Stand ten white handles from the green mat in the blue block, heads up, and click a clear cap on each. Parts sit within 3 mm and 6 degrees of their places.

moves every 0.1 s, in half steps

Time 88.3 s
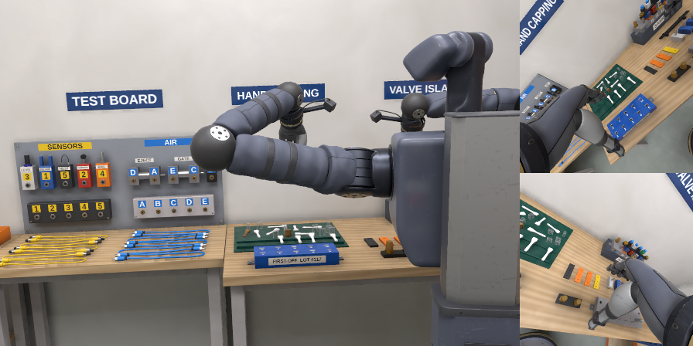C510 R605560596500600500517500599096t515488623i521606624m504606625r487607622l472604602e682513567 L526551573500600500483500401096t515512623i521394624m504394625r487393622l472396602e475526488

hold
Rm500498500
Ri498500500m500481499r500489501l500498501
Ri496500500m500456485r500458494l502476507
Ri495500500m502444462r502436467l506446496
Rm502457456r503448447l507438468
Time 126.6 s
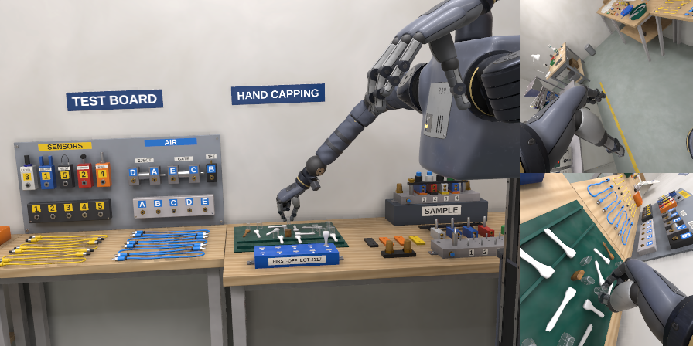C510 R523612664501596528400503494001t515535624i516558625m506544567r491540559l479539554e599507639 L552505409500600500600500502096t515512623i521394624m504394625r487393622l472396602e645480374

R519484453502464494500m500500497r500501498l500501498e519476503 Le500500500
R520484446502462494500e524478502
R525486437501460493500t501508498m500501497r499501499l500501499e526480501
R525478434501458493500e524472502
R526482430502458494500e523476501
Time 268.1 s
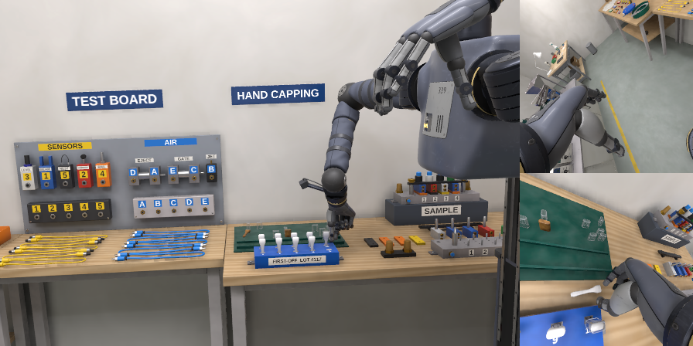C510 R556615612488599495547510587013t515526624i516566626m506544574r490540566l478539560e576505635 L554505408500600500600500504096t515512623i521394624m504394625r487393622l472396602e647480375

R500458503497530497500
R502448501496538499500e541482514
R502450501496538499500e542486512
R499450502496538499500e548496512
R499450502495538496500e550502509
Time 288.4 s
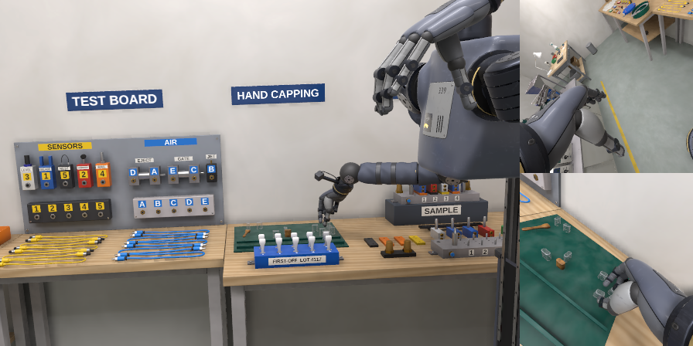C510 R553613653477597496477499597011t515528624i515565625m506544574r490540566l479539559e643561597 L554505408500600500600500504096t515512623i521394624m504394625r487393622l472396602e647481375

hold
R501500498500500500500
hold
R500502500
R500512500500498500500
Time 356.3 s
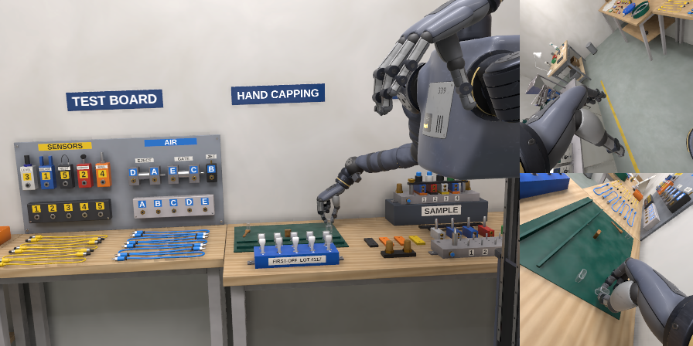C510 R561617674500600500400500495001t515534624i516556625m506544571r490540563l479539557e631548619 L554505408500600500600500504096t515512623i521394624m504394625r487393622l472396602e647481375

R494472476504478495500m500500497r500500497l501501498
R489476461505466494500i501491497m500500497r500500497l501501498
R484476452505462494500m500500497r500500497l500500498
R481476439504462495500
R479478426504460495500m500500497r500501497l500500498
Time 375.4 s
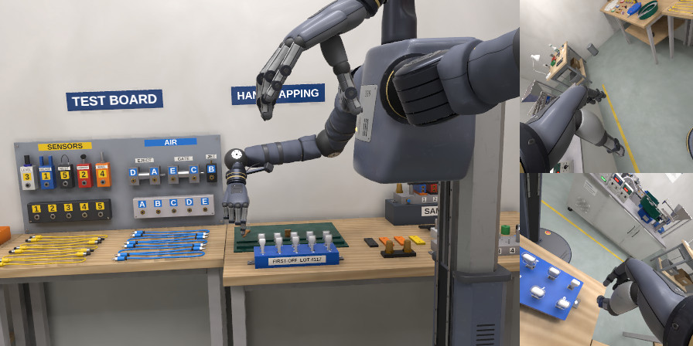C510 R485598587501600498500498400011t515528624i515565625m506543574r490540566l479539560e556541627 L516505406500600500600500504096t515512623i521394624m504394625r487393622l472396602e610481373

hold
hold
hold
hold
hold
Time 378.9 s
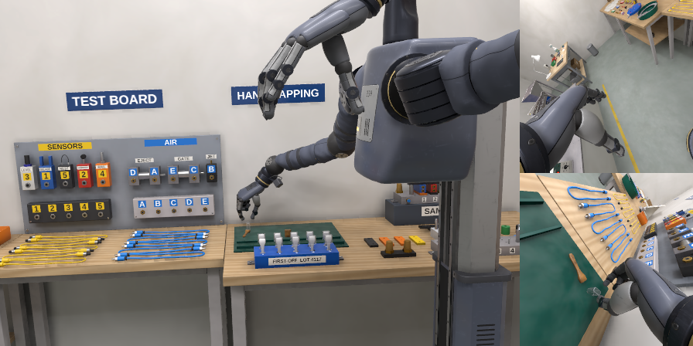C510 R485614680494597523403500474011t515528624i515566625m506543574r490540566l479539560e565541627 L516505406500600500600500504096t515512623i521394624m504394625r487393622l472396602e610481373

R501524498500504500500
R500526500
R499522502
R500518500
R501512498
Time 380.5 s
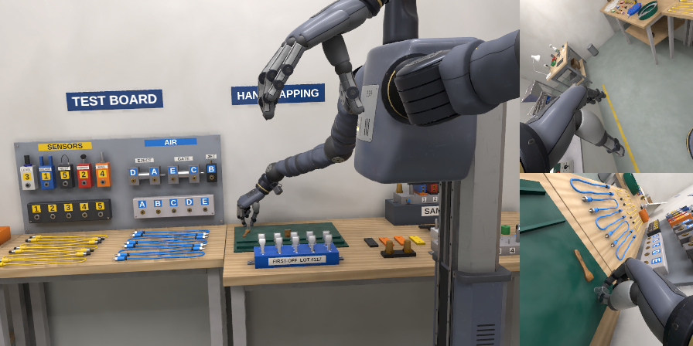C510 R486620680494597523403500475001t515534625i516558626m506543574r490540566l479539560e562545625 L516505406500600500600500504096t515512623i521394624m504394625r487393622l472396602e610481373

R500498500t500509496i501491496m500500497r500500497
R500486500t501509497i501492497l501500497e511486509
R500472497t500510498m500500497r500500497
R502468486501494498500t501509498i501492498m500500497r500500497l501501497
R505474473501486498500m500500497
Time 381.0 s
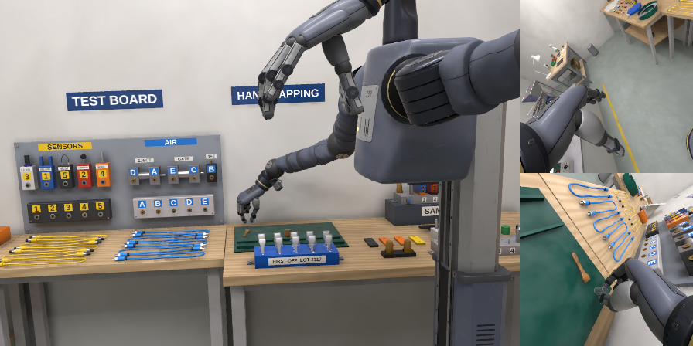C510 R486616679494597524403501474000t515535624i516558625m506544570r491540562l479540556e566541627 L516505406500600500600500504096t515512623i521394624m504394625r487393622l472396602e610481373

R507480458504476498500m500500497r499500497l500500498
R506482447505470497500m500500497r499500497l500500498
R509480437505466494500
R510480430505466494500m500500497r500501497l500501498
R512480421505466497500
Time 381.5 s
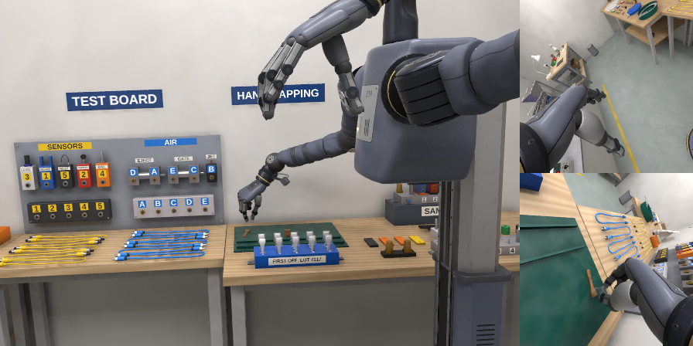C510 R488610665491596527414506450000t515535624i516558626m506544566r490540558l479540553e576537629 L516505406500600500600500504096t515512623i521394624m504394625r487393622l472396602e610481373

R513480414505468497500e534478506
R513482408504468495500m500501498r500501499l500501498e532474506
R513480405504468495500
R514482401504466495500
R515480400505466494500m500500499r500502499
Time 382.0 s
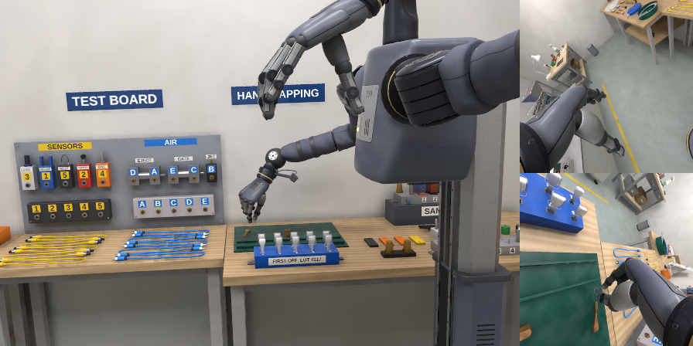C510 R491605640486595528433512427001t515535624i516558626m507545564r490542556l478542551e584531630 L516505406500600500600500504096t515512623i521394624m504394625r487393622l472396602e610481373

R515480400505466494500
R515482400504468495500e502478507
R514482401504468495500
R512482403504466495500
R513482408507466495500
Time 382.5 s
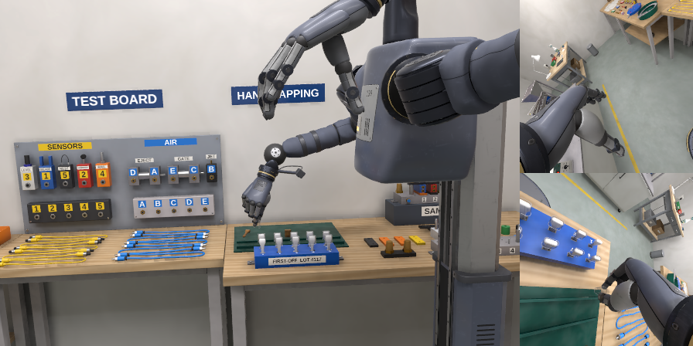C510 R495600614482594528459519411001t515535624i516558626m507545563r490543556l478542550e585526632 L516505406500600500600500504096t515512623i521394624m504394625r487393622l472396602e610481373

R513484414507468495500
R512486418504468495500
R510490424504466495500e453468518
R509496434504466495500
R507500443504468495500
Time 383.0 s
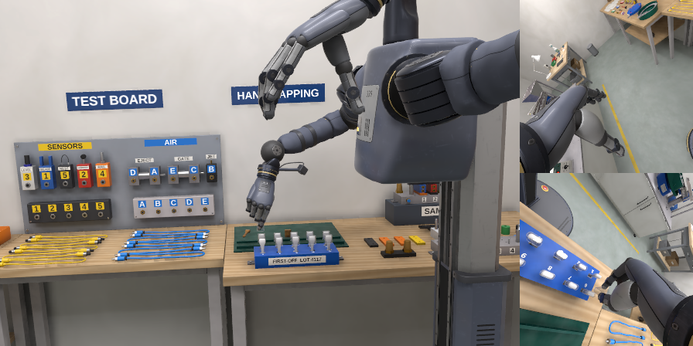C510 R498597593477593527489525404001t515535624i516558626m507545563r490543556l478542550e575519636 L516505406500600500600500504096t515512623i521394624m504394625r487393622l472396602e610481373

R507500456504474495500
R505502467503482497500e455472506
R504508483501490498500e482500500
R500512494e498520496
R500512500e505520497
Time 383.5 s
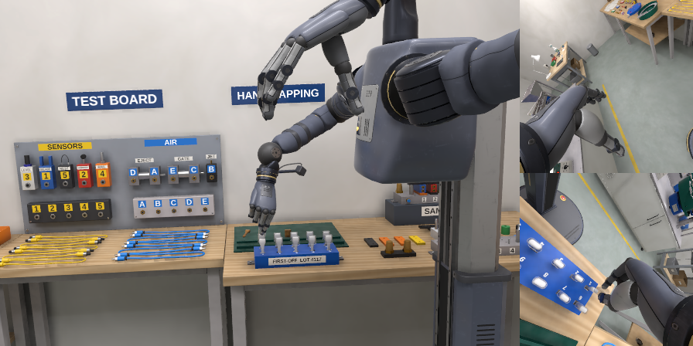C510 R499598585475593526504528404001t515535624i516558626m507545563r490543556l478542550e566515637 L516505406500600500600500504096t515512623i521394624m504394625r487393622l472396602e610481373

hold
hold
hold
hold
R501502498496502499500
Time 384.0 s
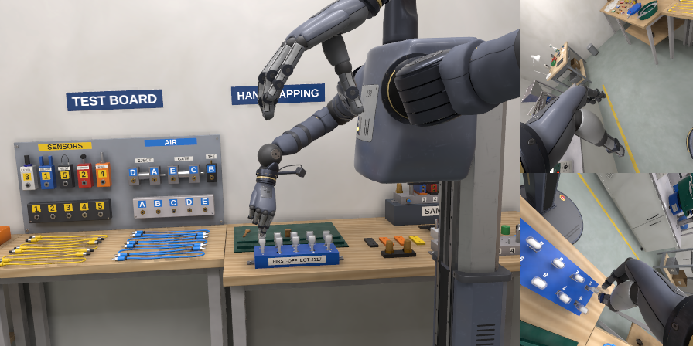C510 R498599585475593526503528404001t515535624i516558626m507545563r490543556l478542550e566516637 L516505406500600500600500504096t515512623i521394624m504394625r487393622l472396602e610481373

R501504498493502499500
R500508500
R500508500
R499506502499500502500
R499504504497500500500
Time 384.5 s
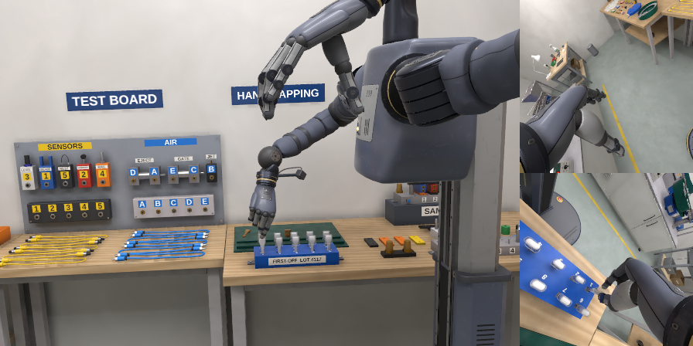C510 R498601585475594523503524403001t515535624i516558626m507545563r490543556l478542550e567517637 L516505406500600500600500504096t515512623i521394624m504394625r487393622l472396602e610481373

R502502507484500500500
R502504510470500498500
R500506513464500498500
R498508511464500498500
R499510507476500500500
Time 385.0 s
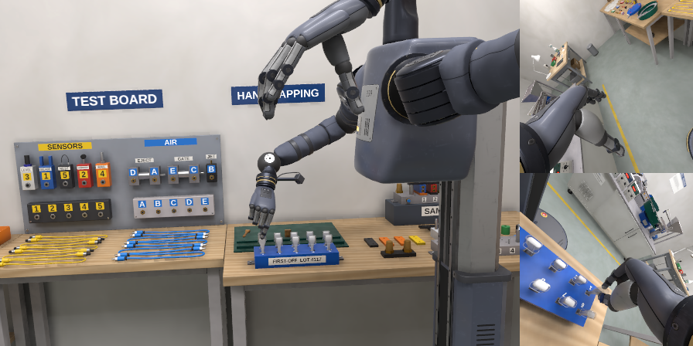C510 R499603587477597498503498400001t515535624i516558626m507545563r490543556l478542550e573523635 L516505406500600500600500504096t515512623i521394624m504394625r487393622l472396602e610481373

R499510502
R500510500
R500512500
R500512500
R499512502
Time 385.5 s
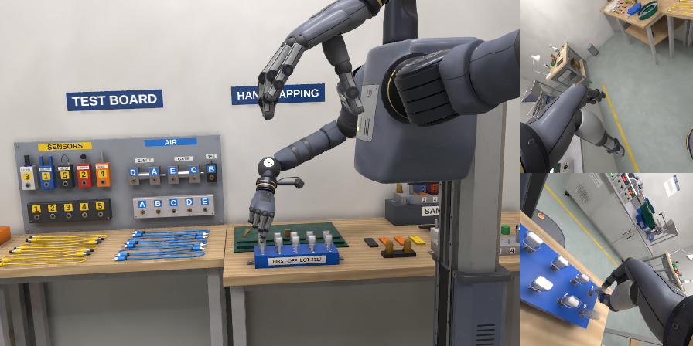C510 R498605587476597496503497400001t515535624i516558626m507545563r490543556l478542550e574527634 L516505406500600500600500504096t515512623i521394624m504394625r487393622l472396602e610481373

R502510501e494500500
hold
hold
hold
R500500500t501505499i501494498
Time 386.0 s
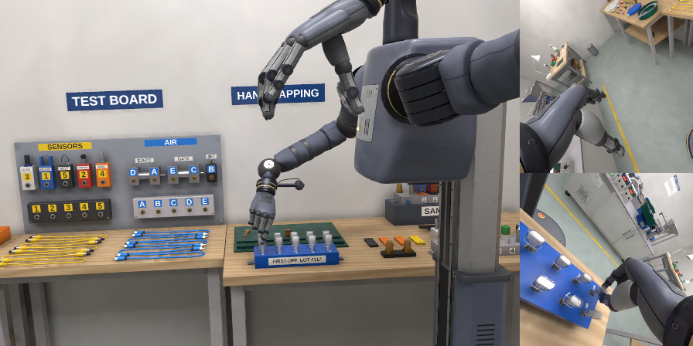C510 R499606587476597496503497400001t515535624i516558626m507545563r490543556l478542550e574526634 L516505406500600500600500504096t515512623i521394624m504394625r487393622l472396602e610481373

Rt500501500i500499500
Rt500499500i500501500
Rt500498500i500503500
Rt500497500i500504500
Rt500494500i499507500m500500502r500499501l500499501
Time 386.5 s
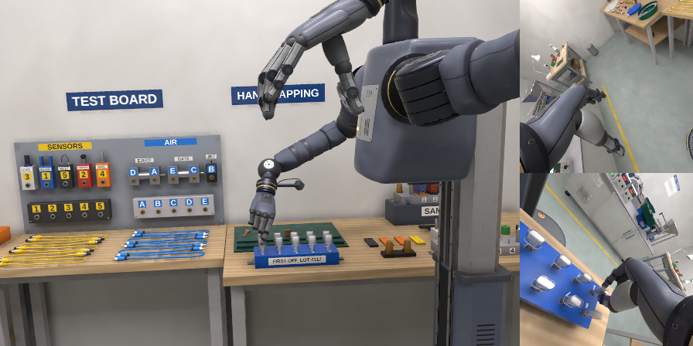C510 R499606587476597496503497400006t515532625i516561626m507545563r490543556l478542550e574527634 L516505406500600500600500504096t515512623i521394624m504394625r487393622l472396602e610481373

Rt500496500i499505500m500499505r500499502l501497503
Rm500499504r500498506l500499504
Rm500499507r500499504l500499503
Rr500499507l500500506
Rm500500505r500499505
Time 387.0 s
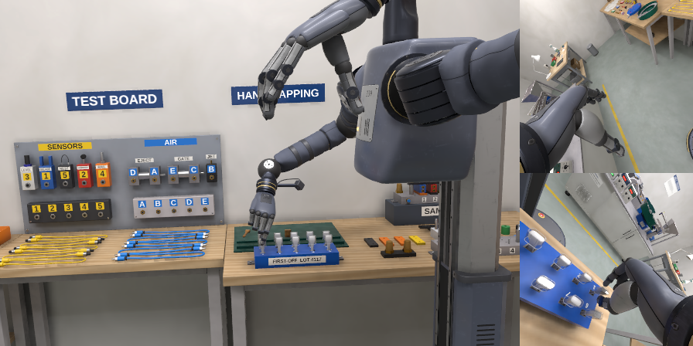C510 R499606587476597496503497400010t515529625i515565626m507543571r490541563l478539557e574527634 L516505406500600500600500504096t515512623i521394624m504394625r487393622l472396602e610481373

hold
Rm500500502
Rr500500501l501500501
hold
R500492500t500496500i500504500
R500474500
R500464500501504498500
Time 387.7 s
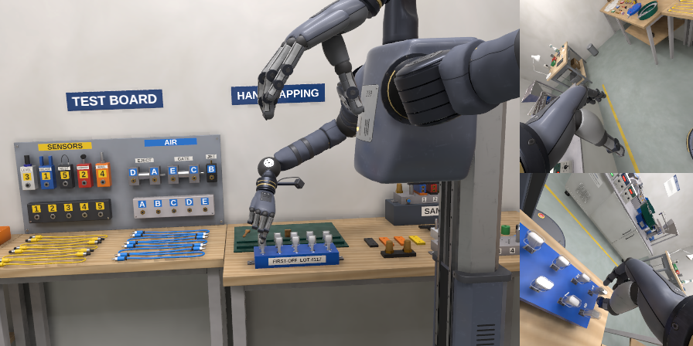C510 R498604587476597496503497400014t515526625i515568626m507543574r490540566l479539560e574525634 L516505406500600500600500504096t515512623i521394624m504394625r487393622l472396602e610481373

R500472500498512496500
R497486500498520493500
R497492500495530490500
R497492500496536489500
R499494502495538488500e511488502
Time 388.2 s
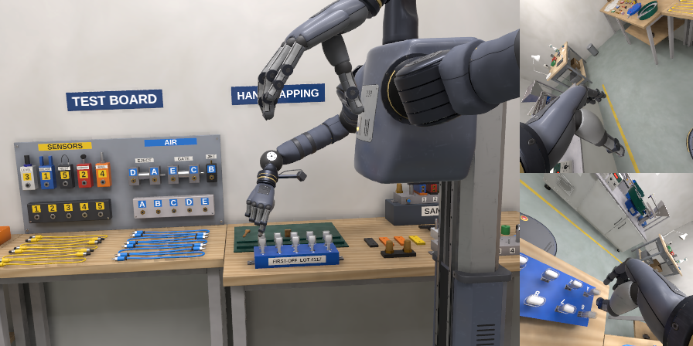C510 R498600587482598498481495402016t515525625i515569626m507543574r490540566l479539560e577522635 L516505406500600500600500504096t515512623i521394624m504394625r487393622l472396602e610481373

R497492500495536488500
R497492500496536489500
R497494500496536489500e519512493
R497496500495538488500
R497496500496536489500
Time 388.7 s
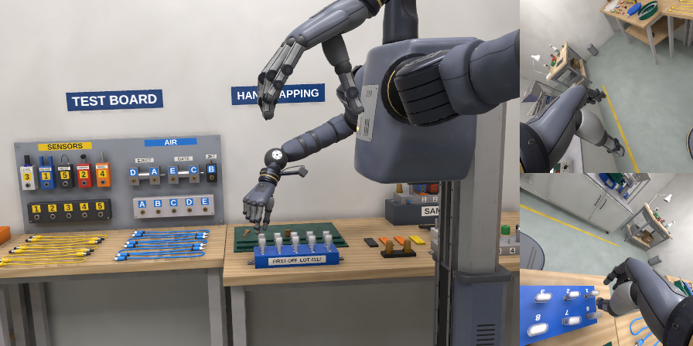C510 R498598588493600498449495414016t515525625i515569626m507543574r490540566l479539560e580522634 L516505406500600500600500504096t515512623i521394624m504394625r487393622l472396602e610481373

R499498502498528490500e511506496
R499500502498520493500
Re508514494
R500500500500504500500
hold
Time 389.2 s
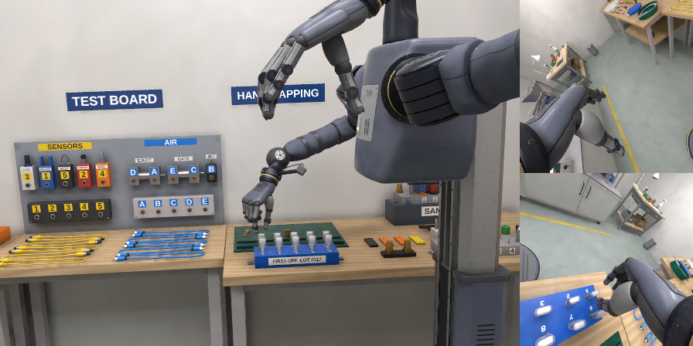C510 R498598588498600498436497423016t515525625i515569626m507543574r490540566l479539560e583524633 L516505406500600500600500504096t515512623i521394624m504394625r487393622l472396602e610481373

hold
Rt502501500i500502500m499500501
Rt523511498i500514500m499501512r500499504
Rt545530488i500543493m497520541r499504528l500499510
Rt550549472i507560481m497569549r494541553l494514536
Rt529560458i510556473m496602520r489593535l483552542
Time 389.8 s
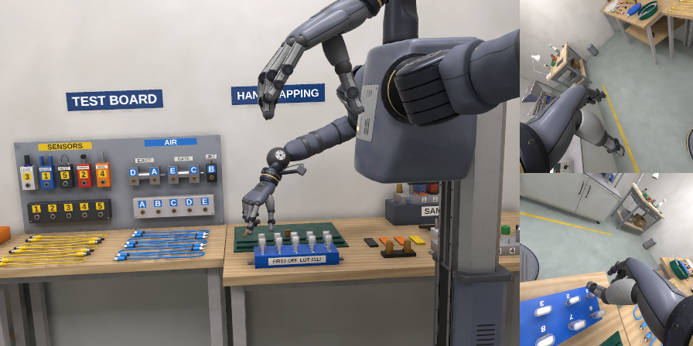C510 R498598588497600498436497424020t558549615i516608621m504562615r489544596l480539573e583524633 L516505406500600500600500504096t515512623i521394624m504394625r487393622l472396602e610481373

Rt500554458i508530481m501586492r491599504l479577519
Rt486534474i506512490m502544480r498566480l485566495
Rt490514490i502501500m502511491r502523484l494535484
Rt497498503i497486513m500486509r502500500l500511491
Rt496483511i491453526m499441517r503462519l502489507
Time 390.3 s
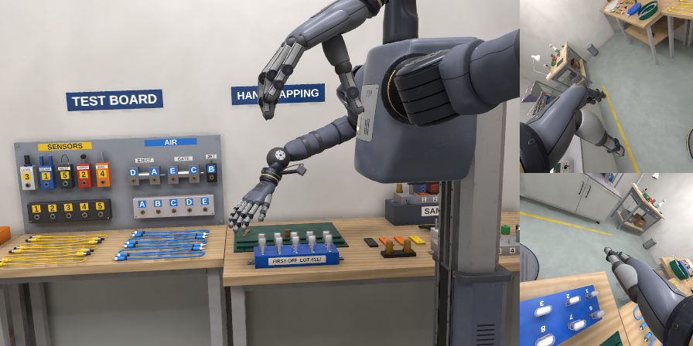C510 R498598588497600498436497424024t559601576i525637605m504645610r482642601l459618590e583524633 L516505406500600500600500504096t515512623i521394624m504394625r487393622l472396602e610481373

Rt486468513i492423523m501405490r506414507l510448513
Rt474457506i496429511m502416457r507408471l516423487
Rt470458495i500450498m499454452r505438448l514436462
Rt477471492i499486497m499487471r503478461l511471459
Rt489487496i500497499m501499495r501496486
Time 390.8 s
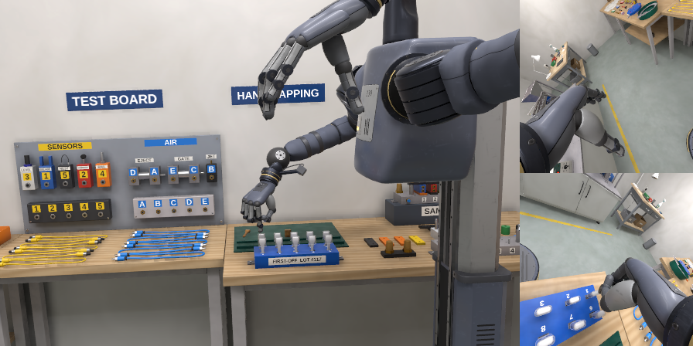C510 R498598588497600498436497424000t528549583i517552626m505544578r490540572l476538567e583524633 L516505406500600500600500504096t515512623i521394624m504394625r487393622l472396602e610481373

Rt495496498i500497499m501499498r500500494l501501493
R500504500t499498499m501500497
R498514499498500499500t497498499
R498528499t499499499i500499500m500500498
R500542500t499500500
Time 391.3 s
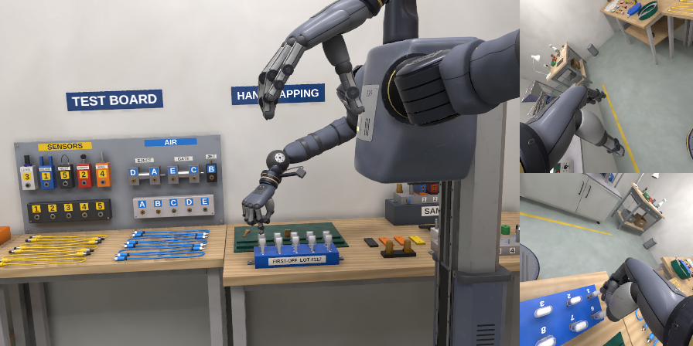C510 R498601588498600497436496424000t522544581i517548624m506544575r490540566l477539560e581525633 L516505406500600500600500504096t515512623i521394624m504394625r487393622l472396602e610481373

R502546501t499500500e483512498
R504542501501498498500
Ri499505502
R511520509i499507503
R509502511i498510504
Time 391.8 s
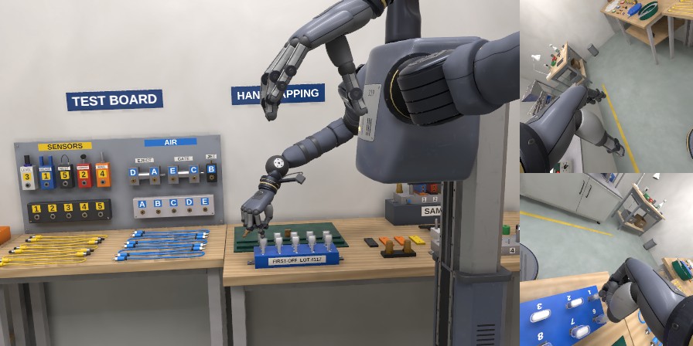C510 R497604586498600497436496423000t521543580i519539621m506543574r490540566l477539560e579525634 L517505405500600500600500504096t515512623i521394624m504394625r487393622l472396602e610481373

R506488508i498511504
R502478513i498510503
R501478527i499506502
R502488541i500499500
R500500552
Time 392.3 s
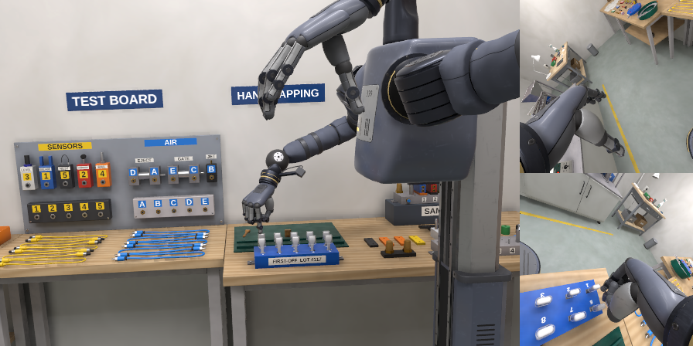C510 R498600592498600497436497423000t521544580i517552626m506543574r490540566l477539560e583524633 L516505406500600500600500504096t515512623i521394624m504394625r487393622l472396602e610481373

R499516547
R498536527e493508499
R499546507i500499500e484510500
R502540501e487510500
R507538504
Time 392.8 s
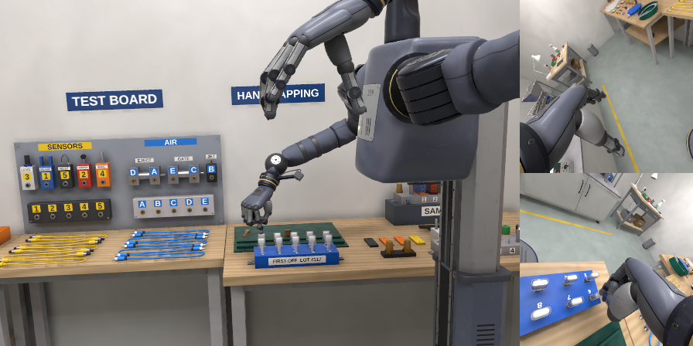C510 R496603597497600497436495423000t521544580i518541622m506543574r490540566l477539560e582526632 L517505405500600500600500504096t515512623i521394624m504394625r487393622l472396602e610481373

R508522509
R508502512i498510504
R504488511i498511504
R510480503i498510503
R531480498i499504501e546512484
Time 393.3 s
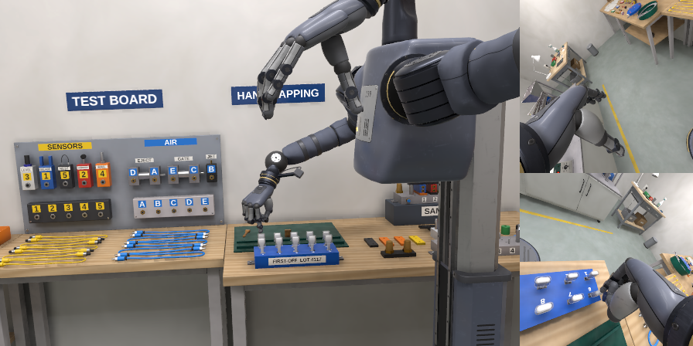C510 R498602599499600497436497423000t521544580i517550625m506543574r490540566l477539560e584525632 L516505407500600500600500504096t515512623i521394624m504394625r487393622l472396602e610481373

R552488497i500499500e569526469
R560498501e574534460
R551514505i501496499e561536460
R529536503i500498499e533544465
R507546501e509544474
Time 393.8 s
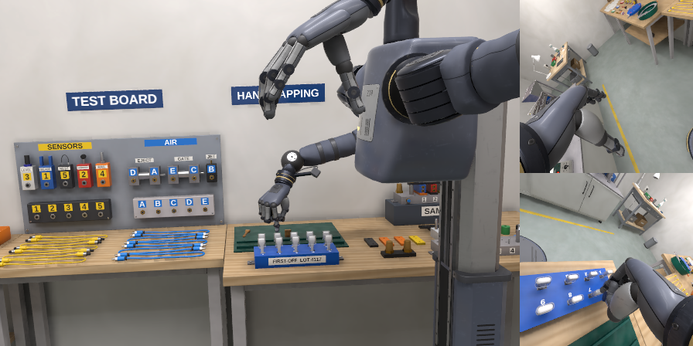C510 R510603599498600497436496423000t521544580i518546624m506543574r490540566l477539560e599534623 L516505406500600500600500504096t515512623i521394624m504394625r487393622l472396602e610481373

R500542500e497532485
R503536503i499507502e498516493
R505520510i498509503e501502498
R504502514e506494502
R501488511i498509503e507490504
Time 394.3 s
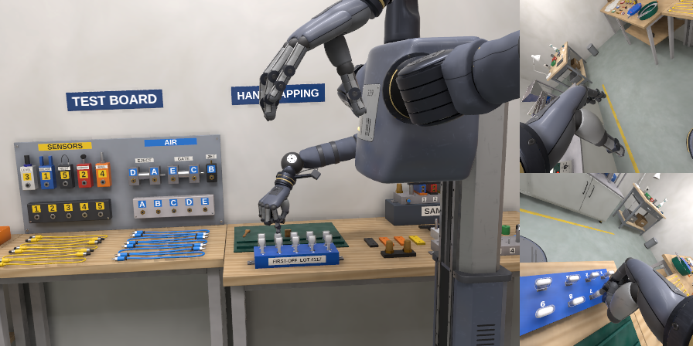C510 R510603599498600497436496423000t521543581i518545623m506543574r490540566l477539560e600536622 L516505406500600500600500504096t515512623i521394624m504394625r487393622l472396602e610481373

R509478502i499505502e515496495
R531478498i499504501e537514469
R552488497i500499500e555532445
R560500501e560540433
R550514503e545538438
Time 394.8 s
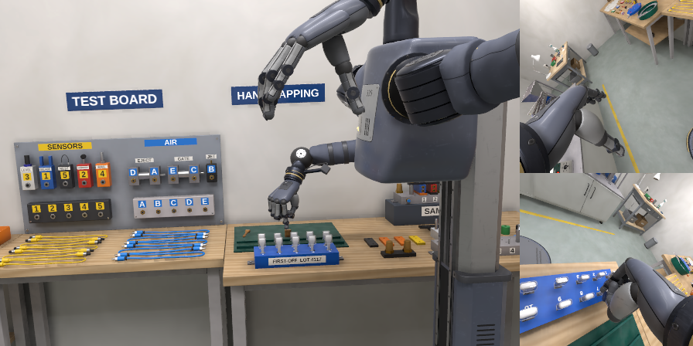C510 R519600599498600497436497423000t521544580i517549625m506543574r490540566l477539560e610541612 L516505406500600500600500504096t515512623i521394624m504394625r487393622l472396602e610481373

R526536504e520528462
R507546501i500499500
R500542500501500498500
R505538504
R506520511i499506502
